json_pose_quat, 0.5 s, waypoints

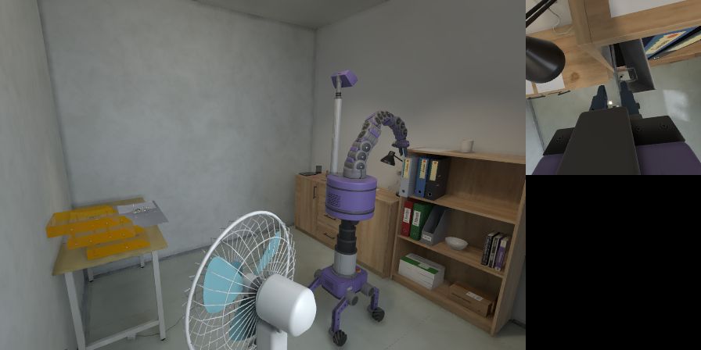R 700 47 362, 41 0 -91, 0 -100 1, 27. Base. Camera -1461 -1199 671, 51 83 -22, 85 -52 0
{"arm": {"position": [0.700, 0.047, 0.362], "rotation": [0.003, 0.978, 0.002, 0.210], "gripper": 0.027}, "base": [0.000, 0.000, 0.000]}

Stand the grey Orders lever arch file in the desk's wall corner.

{"arm": {"position": [0.715, 0.043, 0.362], "rotation": [0.001, 0.981, 0.001, 0.193]}}
